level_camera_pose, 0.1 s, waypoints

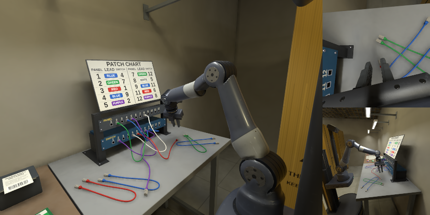R 85 339 979, 22 88 43, 89 0 -45, 22. Base. Camera 1298, -1 22 97, 100 3 0
R521585495522588543589500455022 B500500500

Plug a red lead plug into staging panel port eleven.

R524596496524588541587499451022
